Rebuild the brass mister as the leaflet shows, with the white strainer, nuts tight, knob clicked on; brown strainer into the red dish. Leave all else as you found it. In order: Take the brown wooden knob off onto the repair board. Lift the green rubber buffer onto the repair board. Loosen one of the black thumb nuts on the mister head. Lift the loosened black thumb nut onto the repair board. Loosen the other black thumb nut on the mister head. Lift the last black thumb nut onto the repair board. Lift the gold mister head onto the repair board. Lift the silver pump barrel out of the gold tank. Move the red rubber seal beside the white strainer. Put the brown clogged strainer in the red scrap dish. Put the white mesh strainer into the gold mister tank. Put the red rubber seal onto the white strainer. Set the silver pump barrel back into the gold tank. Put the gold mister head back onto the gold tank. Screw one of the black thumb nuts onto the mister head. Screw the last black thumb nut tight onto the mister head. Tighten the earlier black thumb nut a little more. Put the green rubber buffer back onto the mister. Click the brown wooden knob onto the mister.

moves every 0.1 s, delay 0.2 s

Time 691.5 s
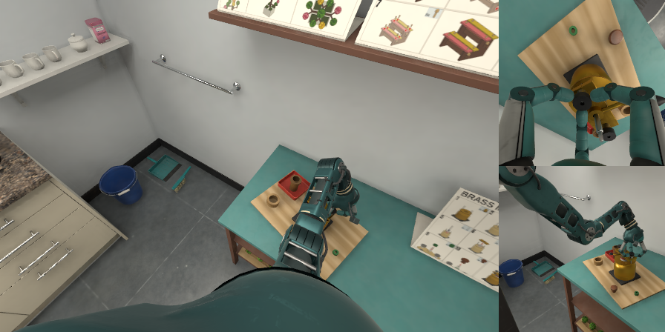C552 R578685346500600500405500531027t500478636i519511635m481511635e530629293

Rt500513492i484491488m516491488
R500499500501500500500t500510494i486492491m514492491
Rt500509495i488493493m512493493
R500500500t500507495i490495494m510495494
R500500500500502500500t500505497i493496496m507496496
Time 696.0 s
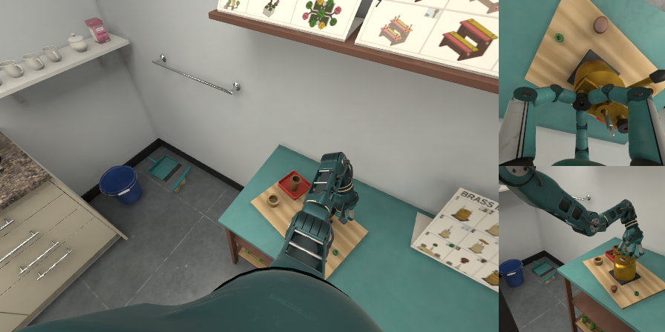C552 R577686346500600500435499576022t500481635i517510634m483510635e535621302

R500499500500507500500
R500500500500486500500t500498500i501501500m498501500
R500500500500465500500
R499500500500450500500
R499501499500444500500
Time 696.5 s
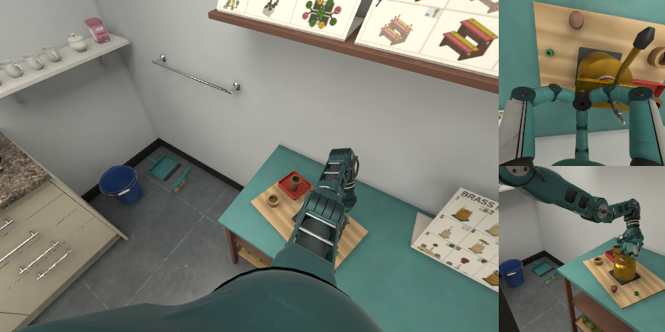C552 R577686345500600500465500594026t500479635i518511635m481511635e539613306

R500501499500445500500t500500501i500500501m501499501
R500500499500456500500t500503499i498499499m503498499
R500500499500470499500t500510495i489494494m511494493
R500500500500485499500t500515491i482490487m518490486
R500500500500495500500i485491489m516491488
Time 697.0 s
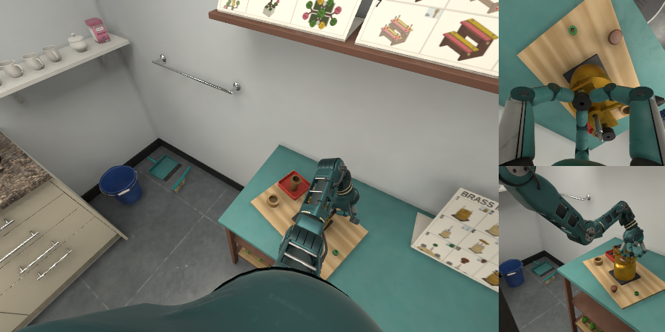C552 R577686345500600500405500531026t500479636i519511635m481511636e530630293

Rt500509495i488493493m513493492
Rt500506497i492495496m509495495
R500500500500502500500t500505498i494496497m507496496
R500500500500510500500t500504498i495497497m506497497
R500501500500520500500t500503498i496498498m504497497
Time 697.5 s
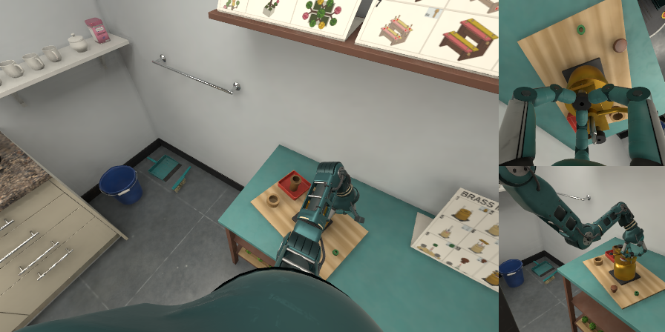C552 R577686345500600500402500518022t500481635i517510634m483510635e529631291

R500501500500536500500m504498498
R500501500500549500500t500502499i497499499m503498498
R500500501500556500500m504498498
R500500500499555500500
R500500500499544500500t500501499i499499499m501499499
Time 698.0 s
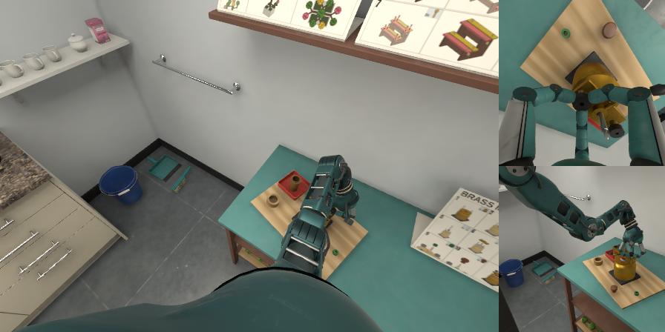C552 R577686346500600500421500562023t500480635i517510634m482510635e532625298

R500500500500529500500t500499500i501500500m499500500
R500500500500506500500m499501500
R500500500500485501500t500498500i502501500m498501500
R500500500500464501500
R500500500500450500500
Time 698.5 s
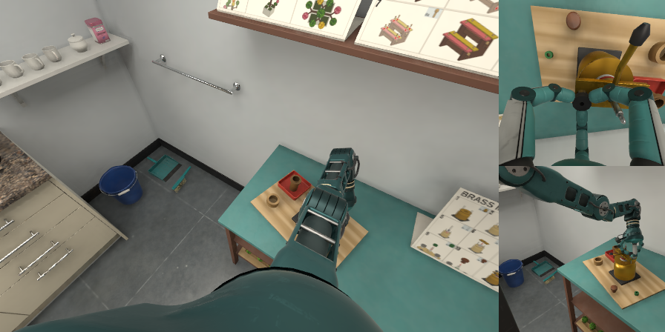C552 R577686345500600500473500596025t500479635i518510635m482511635e540610307

R500501499500444499500
R500500499500445499500t500502501i499500502m501499501
R500500499500456500500t500503499i497499499m503498499
R500500500500471500500t500510495i488493493m512493493
R500500500501494500500t500516490i481489485m519489485
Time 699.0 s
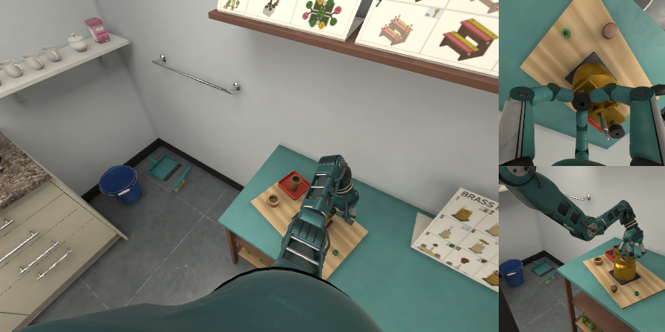C552 R577686345500600500411500545028t500478636i519511635m480511635e531627295

R500500500501515500500t500513492i484491488m517490487
R500500501500536500500t500509495i488493492m513493491
R500500501500550500500t500507496i490494494m511494493
R500500501500556499500
R500500501500555500500t500505497i493496496m507496495
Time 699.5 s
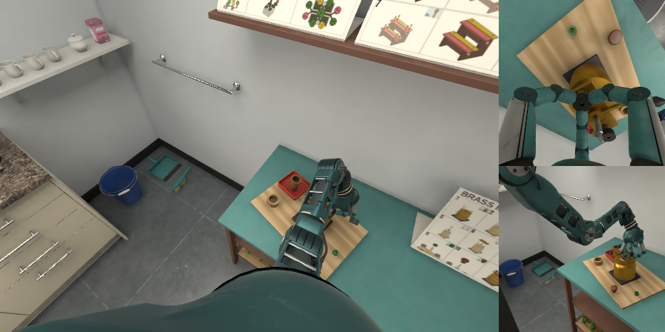C552 R577686345499600500411499545022t500482635i517510634m483510635e531627295

R500500500499545500500t500502499i497498499m503498499
R500499500499530500500t500499500i501500500m500500499
R500499500499507500500t500499500m499500500
R500500500500485500500t500499500i501501500m499501500
R500500500500464500500t500499500m499501500
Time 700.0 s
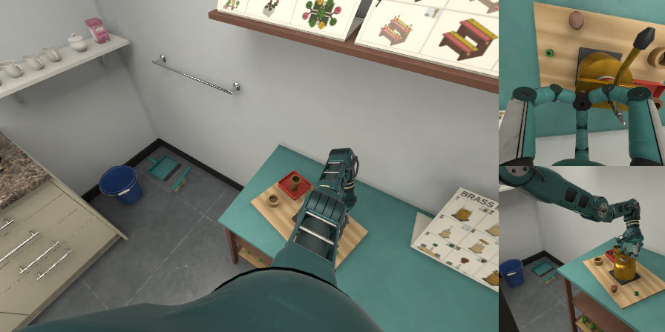C552 R577686345500600500473500596024t500480635i517510635m482510635e540610308

R499500500500451501500
R499501499500444500500t500499499i501500499
R500501499500445500500t500500501i499500502m501499502
R500500499500456500500t500503500i498499500m503498500
R500500500500472500500t500510496i489494494m511494493
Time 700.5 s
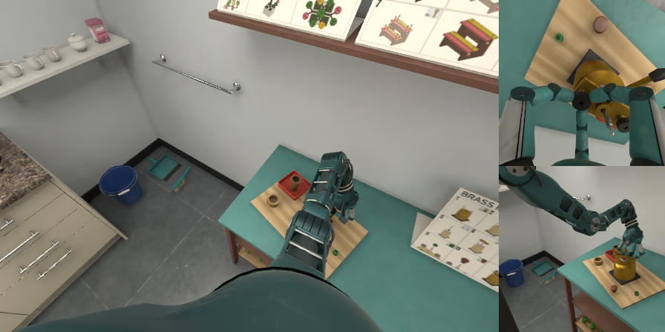C552 R577686346500600500421500561027t500478635i519511635m481511635e533624298

R500501500500494499500t500515491i482490487m518490486
R500500500500515499500t500512492i485491489m515491488
R500500500501536500500t500508495i489494493m511494493
R500500500501550500500t500504497i494496496m506496496
R500500500500556500500t500503498i495497497m505497497
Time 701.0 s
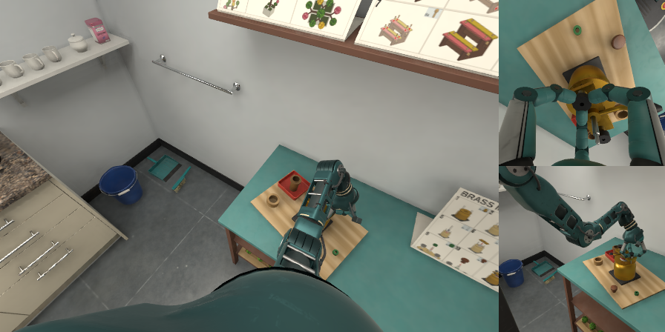C552 R577686345500600499405500531022t500481635i517510634m483510635e529630293

R500499500499555500500t500503499i496498498m504498498
R500499500499544500500t500502499i499499499m502499499
R500499500500529500500t500501500i499500500m501500500
R500499500500506500500t500499500i501500500m499500500
R500500500500485500500t500498500i501501500m499501500
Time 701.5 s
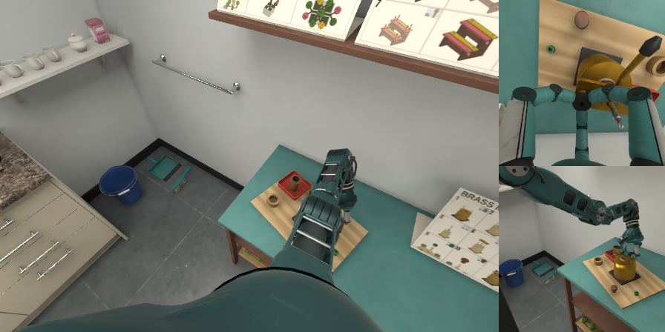C552 R577686345500600500465500594023t500480635i517510635m483510635e539612307

R500500500500464501500t500498499m499501499
R500500500500450501500i501501499
R500500499500444500500
R500500499500445499500t500502502i499500502m501500502
R499500499500456499500t500503500i497498500m503498500
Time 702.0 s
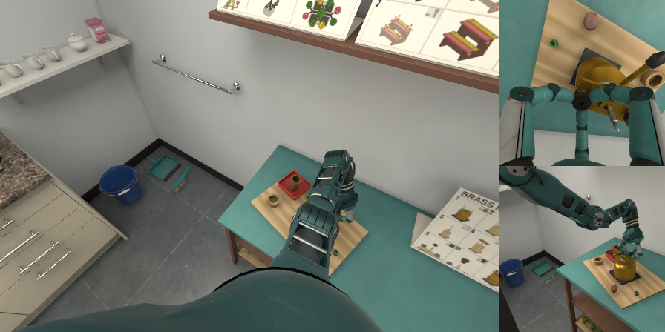C552 R577686346499600500435499576028t500478635i519511635m481511635e535620301

R500500499500470499500t500510495i487493493m512493492
R500501500500485500500t500516489i480489484m520489483
Rt500513492i484491488m517490487
R500500500t500509494i488493491m513492490
Rt500505497i492496495m508495495
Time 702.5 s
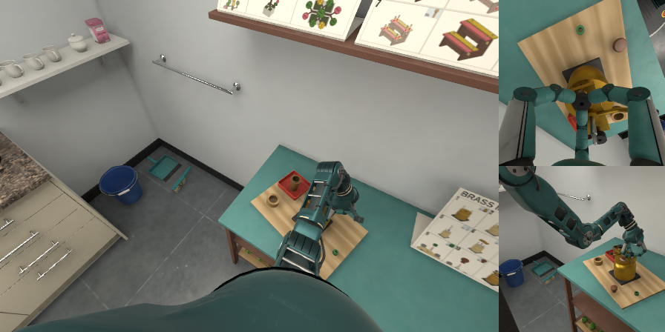C552 R577686345500600499402500518022t500481635i517510634m483510635e529631291

R500500500501502500500t500503498i496498497m505497497
R500500500500509500500t500502498i497498498m504498497
R500500500500520500500t500502499m504498498
R500500500500536500500i497499499
R500500500500549500500
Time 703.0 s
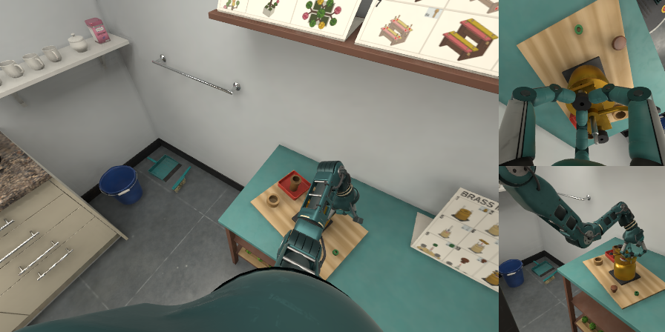C552 R577686345500600500404500527023t500480635i517510634m483510635e529631292

R500500500499556500500t500503498i496498498m505497497
R500500500499555500500m504498497
R500500500499544500500t500501499i499499499m501499499
R500500499500528500500t500499500i501500500m499500500
R500499499500506500500t500498500i501501500m499501500
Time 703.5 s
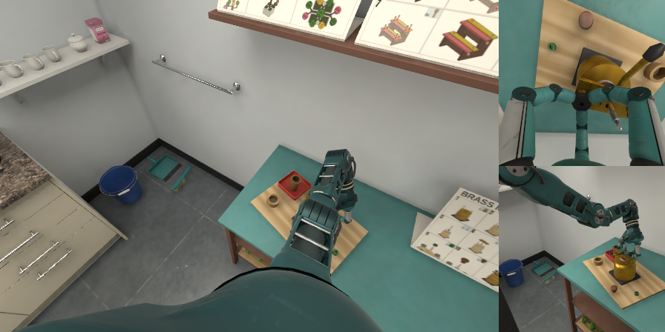C552 R577686345500600500459500591023t500480635i517510634m483510635e537616304

R500500500500485500500t500498500i502501500m498501500
R500500500500465500500
R500500500500450500500
R499500499500444500500t500499501i500500501m499500501
R500500499500445500500t500502502i499500502m501500502
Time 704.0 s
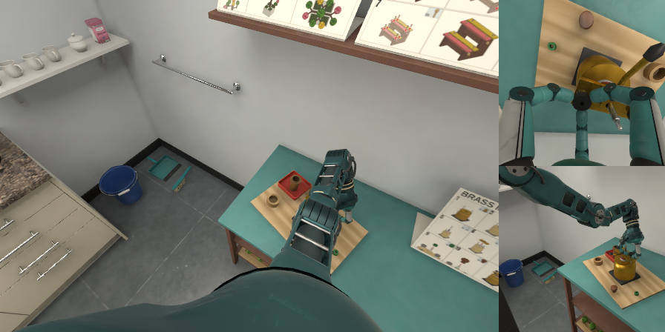C552 R577686345500600500443500582028t500478635i519511635m481511635e537616304

R500500499500456499500t500502500i499499500m501499500
R500500500500472499500t500509496i491495494m510494494
R500501500500494500500t500501499i499499499m502499499
R500501500501515500500t500504498i494497498m506496497
R500500500501536500500t500508495i489494494m511493493
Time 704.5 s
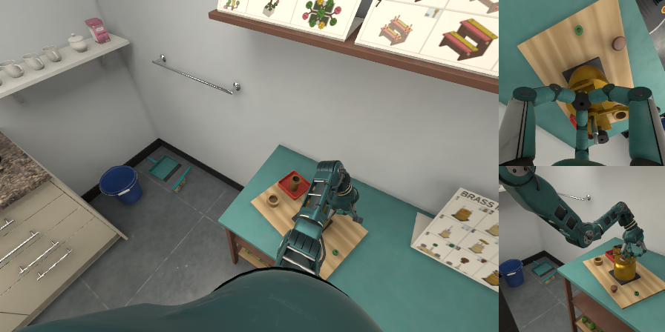C552 R577686345500600499402500522023t500480635i517510634m482510635e529631292

R500500500500550500500t500507496i491495495m509495494
R500500501499556500500t500506497m508495495
R500500500499555500500t500504498i494497497m506496497
R500500500500544500500t500502499i498499499m502499499
R501500500500529500500t500499500i501500500m499500500
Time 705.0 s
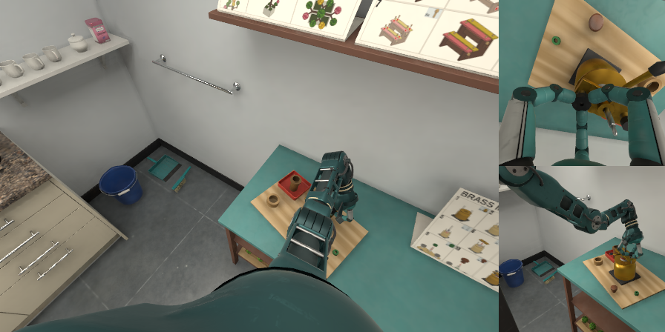C552 R577686346500600500444500583022t500481635i517510634m483510635e535620301

R500500500500506500500
R500500500500485500500t500498500i501501500m499501500
R500500500500464501500m499501500
R500500500500450501500i501501500
R499500499500444500500
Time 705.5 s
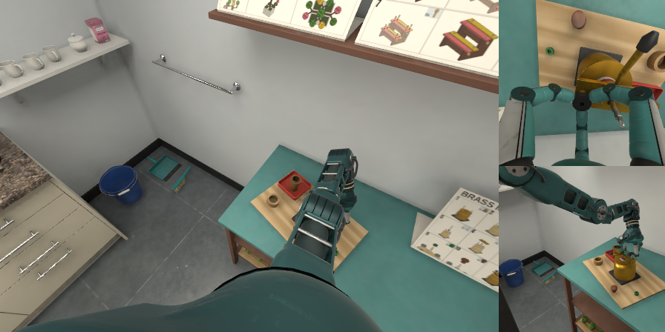C552 R577686345500600500459500591026t500478635i519511635m481511635e539613306

R500500499500446499500t500500501i502501501m501499501
R500500499500456499500t500503499i497498499m503498498
R500500500500472499500t500510496i488493494m512493493
R500501500500494500500t500515491i481489487m518489486
R500501500500515500500t500512492i484491489m516490488
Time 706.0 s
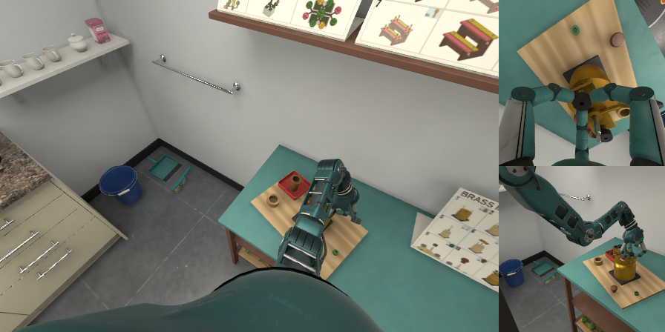C552 R578686346500600500404500526025t500479635i518511635m482510635e530630293

R500500500500536500500t500508495i489494493m512493492
R500500500500550500500t500506497i491495495m509495495
R500501500500556500500t500504497i493496496m508496496
R500500500500555500500t500503498i495497497m506497497
R500500500499544500500t500501499i498499499m502499499
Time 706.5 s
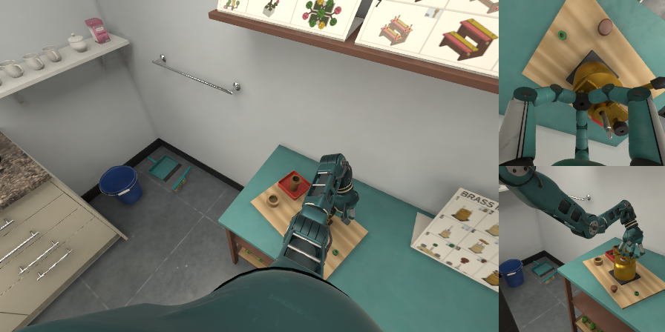C552 R577686346500600500428500569022t500481635i517510634m483510635e533624298

R500500500499529500500t500501500i501500500m499500500
R500500500500506500500t500499500
R500500500500485500500t500498500i501501500m498501500
R500500500500464500500i501501500
R500500500500450500500
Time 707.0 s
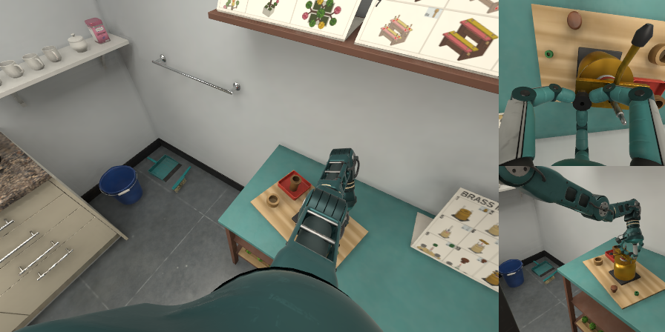C552 R577686345500600500470500595025t500479635i518511635m482511635e540610308

R499501499500444500500
R500500499500445500500t500500501i499500501m501499501
R500500499500456499500t500503499i497499499m503498499
R500500500500470499500t500510495i489493493m512493493
R500500500500485500500t500500501i500500501m500500501
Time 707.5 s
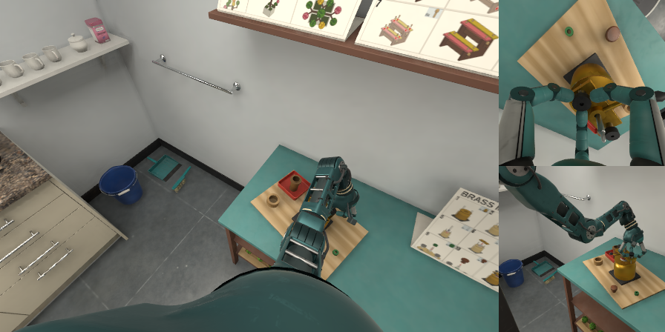C552 R578686345499600500407500537027t500478636i519511635m481511636e531627295

R500500500500495500500t500504498i494497497m507496496
Rt500508495i489494493m512493492
Rt500507496i490494494m510494493
R500500500501502500500t500506497i492495496m508495495
R500500500500509500500t500505498i493496497m507496496
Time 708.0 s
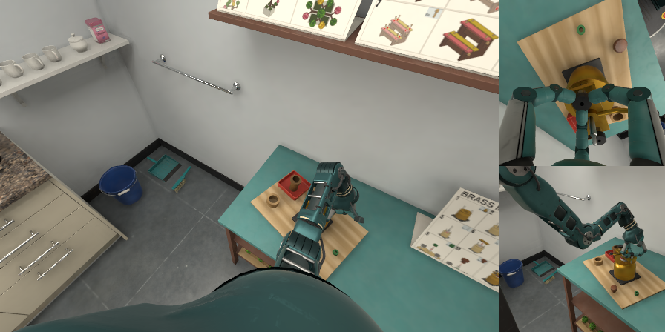C552 R577686345500600499402500518022t500481635i517510635m483510635e529631291

R500500500500520500500t500504498i494497497m506497497
R500501500500536500500t500504499i495497498
R500501500500550500500t500503499i496498498m504497498
R500500500500556500500
R500500500500555500500t500502499i497498499m503498499
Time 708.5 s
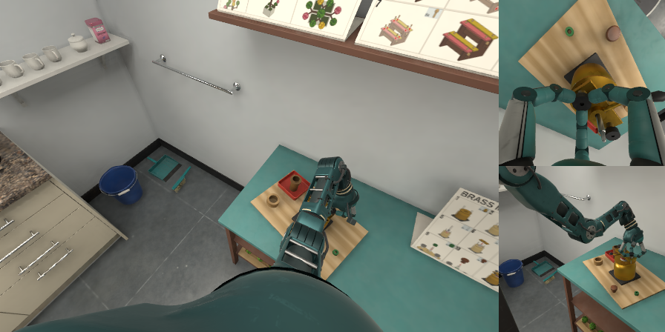C552 R578686346500600500415500553023t500481636i517510635m483510635e531628295

R500500500499544500500t500501500i499499500m501499500
R500500500499529500500t500499500i501500500m500500499
R500500500500506500500t500499500m499500500
R500501500500485501500t500498500i501501500m499501500
R500501500500464501500t500498500i502501500m498501500
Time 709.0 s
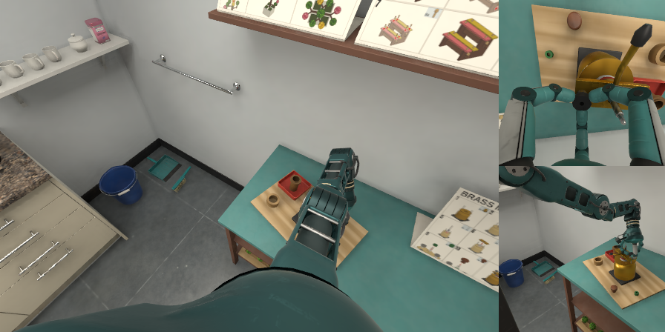C552 R577686346500600500474500597025t500479636i518510635m482510636e540609308

R500500500500450500500
R499500499500444499500
R500500499501445499500t500503501i498499501m502499501
R500500499500456500500t500503499i498499499m502499499
R500500499500471500500t500508496i491495495m509495495
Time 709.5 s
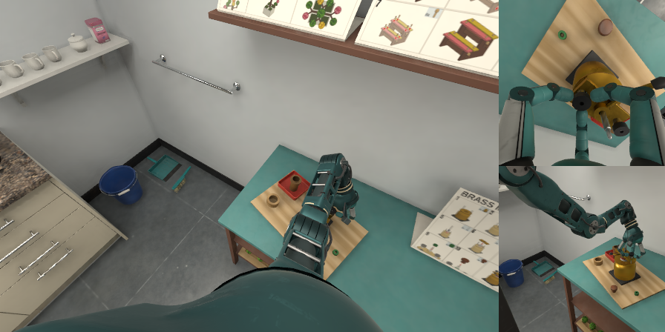C552 R577686346500600500415500553029t500477636i520512636m480511636e533624298

R500500500500494499500t500510494i488493492m513493491
R500501500500515499500t500507496i491495495m510494494
R500500501500536500500
R500500501501550500500
R500500500500556500500i493496496m508495495
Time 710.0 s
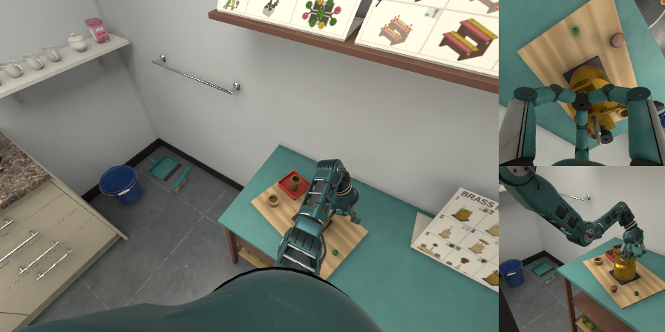C552 R577686345500600500407500537022t500481635i517510634m483510635e529630293

R500500500500555500500t500504498i495497497m506497497
R500499500499544500500t500501499i498499499m502499499
R500499500499529500500t500499500i501500500m499500500
R500500500500506501500t500499500i501501500
R500500500500485501500t500499500i502501500m499501500
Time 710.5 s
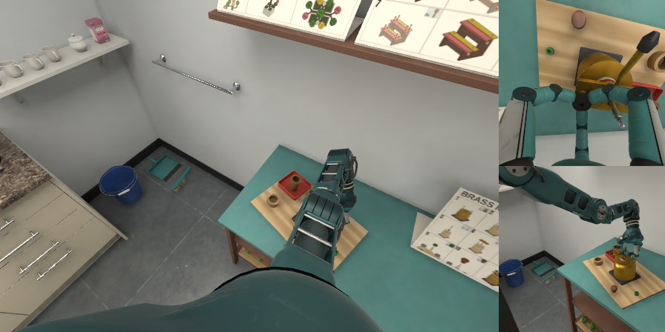C552 R577686345501600500469500595024t500480636i517510635m483510635e539613306

R500500500500465500500t500498500m498501500
R500500500500451500500
R499500499500444500500m499500500
R500500499500445500500t500502501i499500502m501499501
R500500499500456499500t500503499i497498499m503498499
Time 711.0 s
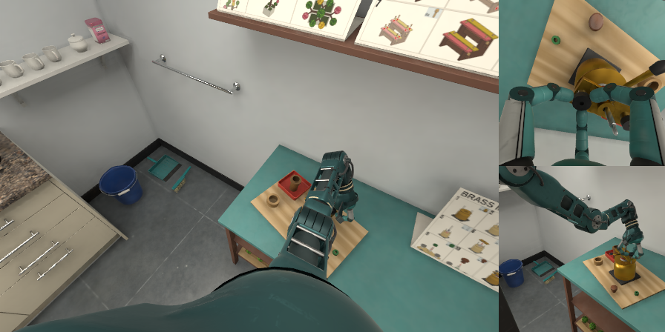C552 R577686346499600500428500569029t500477636i519511635m480511635e535620302

R500500499500471499500t500510495i488493493m512493493
R500501499500494500500t500516490i481489485m519489485
R500501500500515500500t500514492i484490488m517490487
R500500500500536500500t500511494i486492491m514492490
R500500500500550500500t500508495i488493493m512493492
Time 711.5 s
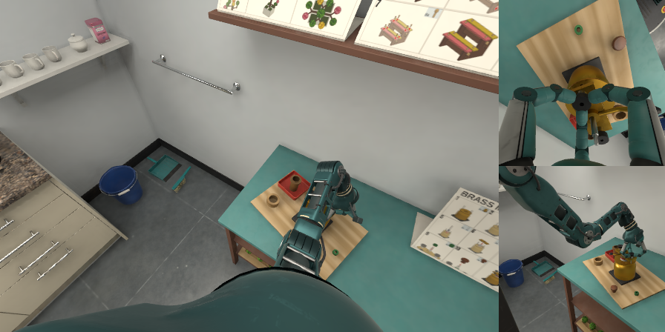C552 R577686345500600500404500526022t500481635i517510634m483510634e529631292

R500500500500556500500t500507496i491495494m509495494
R500500500500555500500t500505497i494496496m506496496
R500500500500544500500t500502499i498499499m503499499
R500500500500529500500t500499500i500500501m501500500
R500500500500506500500t500499500i501500500m499500500
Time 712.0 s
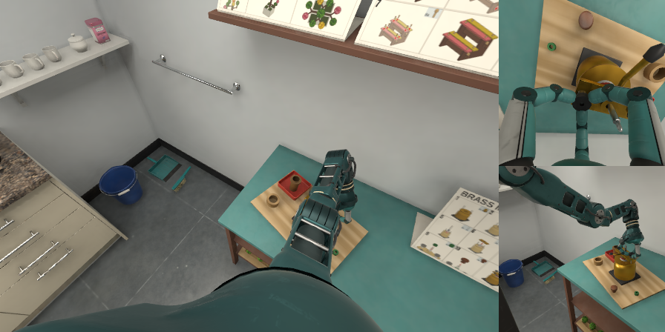C552 R577686345500600500459500591022t500481635i517510635m483510635e537616304

R500500500500485500500t500498500i501501500m499501500
R500500500500464500500i501501499m498501499
R500500500500450500500
R499500499500444500500
R500500499500445499500t500500501i499500502m501500502
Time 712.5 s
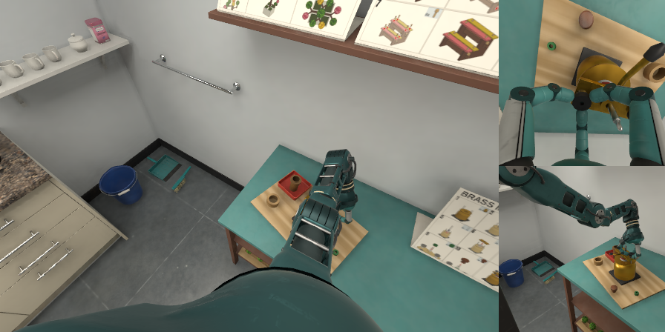C552 R577686345499600500443500582027t500478636i519511635m481511635e537616304

R500500499500456499500t500503500i497499500m503498500
R500500500500470499500t500510495i488493493m512493493
R500500500500485500500t500501500i499499500m501499500
Rt500506497i493496496m508496496
R500500500t500511493i486492490m514492490
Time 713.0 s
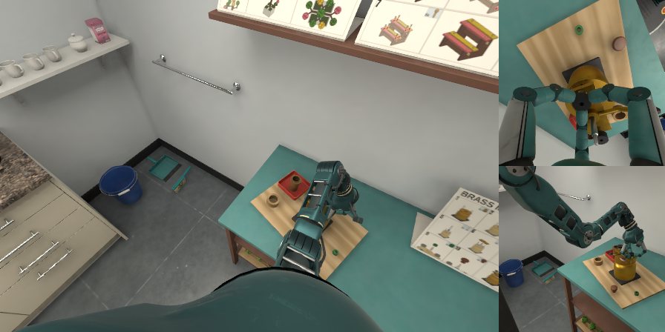C552 R577686345500600499402500519023t500481635i517510635m483510635e529631292

Rt500510493i486492490m514492490
R500500500501502500500t500506496i491495494m509495494
R500500500501510500500t500504497i493496496m507496496
R500500500500520500500t500503498i495497497m505497497
R500500500499536500500t500503499i496498498m504498498
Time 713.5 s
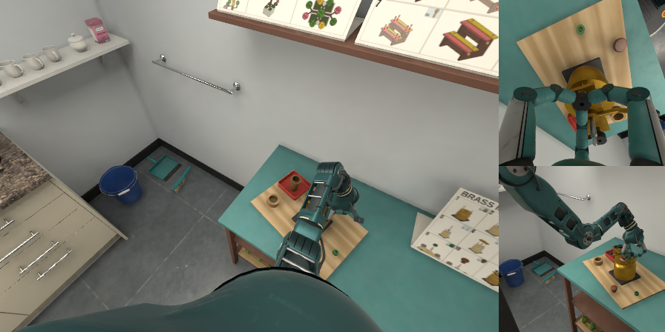C552 R577686345500600500402500520022t500481635i517510635m483510635e529631291

R500500500500549500500t500503499
R500500500500556500500
R500500500500555500500t500502499i497498499m503498499
R500500500499544500500t500501500i499499500m501499500
R501500500499528500500t500499500i501500500m499500500
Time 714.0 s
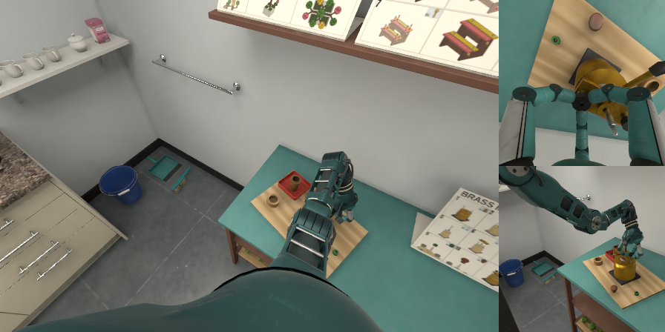C552 R577686345500600501444500583023t500480636i517510635m483510635e534621301

R500500500500506500500t500499500
R500500500500485500500t500498500i501501500m498501500
R500501500500465501500t500498500i501501500
R500500500500450501500
R499500499500444500500
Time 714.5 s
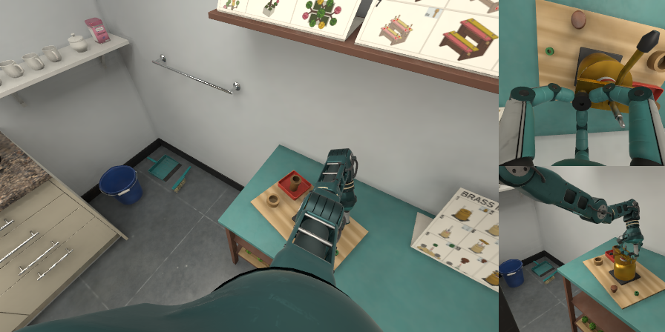C552 R577686346500600500459500591027t500478636i519511635m481511636e539612306

R500500498500445499500t500503501i498499501m502499501
R500500499500456499500t500504499i496498499m504498499
R500500499500472499500t500510495i488493493m512493493
R500500500501494500500t500514491i483490486m518490486
R500500500501515500500t500511493i486492490m514492489
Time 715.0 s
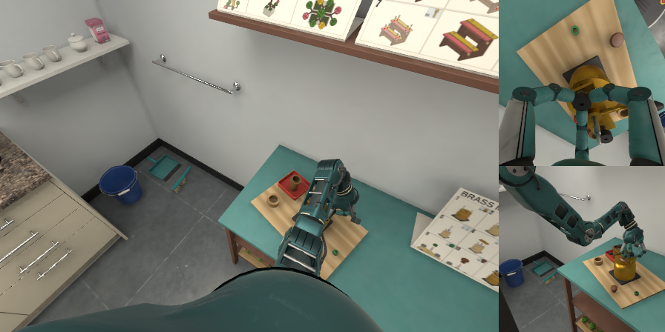C552 R577686346500600499404500527024t500479636i518510636m482510636e530629293

R500500500500536500500t500507496i491495494m510494493
R500500500500550500500t500503499i496497498m505497498
R500500501500556500500i496498498m504497498
R500500500499555500500t500502498i497498498m503498498
R500500500499544500500t500501499i498499499m502499499
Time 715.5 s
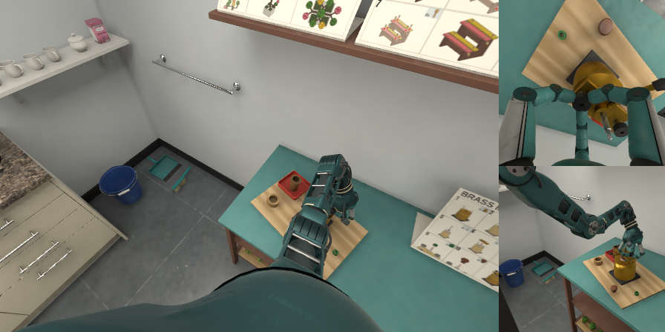C552 R577686346500600501428500570022t500480636i517510635m483510635e533624298

R501500500500528500500t500500499i499500500m500500499
R500499500500506501500t500499500i501500500
R500499499500485501500t500499500i501501500m499501500
R500500500500464500500t500498500i501501500m498501500
R500501500500450500500i501501499
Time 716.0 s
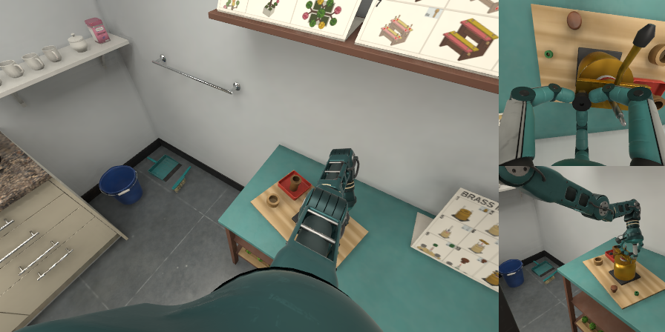C552 R577686345500600500470500595025t500479635i518510635m482511635e541609308

R499500499500444500500
R500500499500445500500t500503501i499499501m501499501
R500500499500456499500t500503499i497498499m503498499
R500500499500472499500t500510495i488493493m513493492
R500500500500495500500t500515490i481489485m519489485
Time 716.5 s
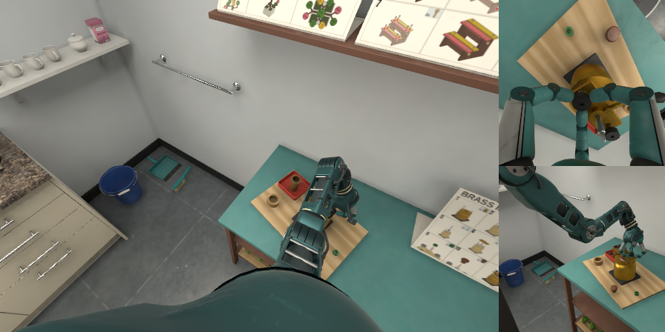C552 R578686345500600499407500536027t500479636i519511635m481511636e531627295

R500500500500515500500i483490487m518490486
R500500501501535500500t500511494i486492490m515491490
R500500501501550500500t500508496i489493493m511493493
R500500501500557500500t500505497i493496496m507496496
R500500501499555500500t500503498i495497497m505497497
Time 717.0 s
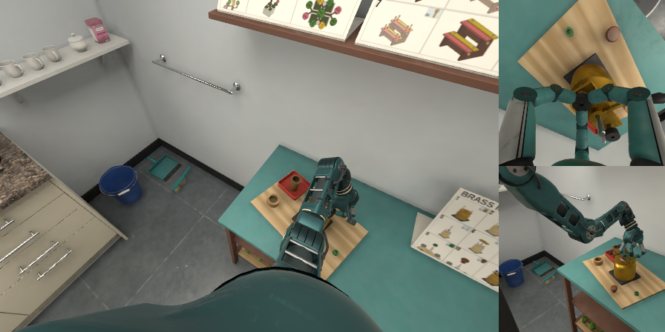C552 R577686345500600500415500553022t500481635i517510634m483510635e531628295

R500500500499544500500t500501499i498499499m502499499
R500500500500529500500t500500499i500500499m500500499
R500500499500507500500t500499500i501500500m499500500
R500500499500486500500t500499500i501501500m499501500
R500500500500465500500t500499500i501501500m499501500
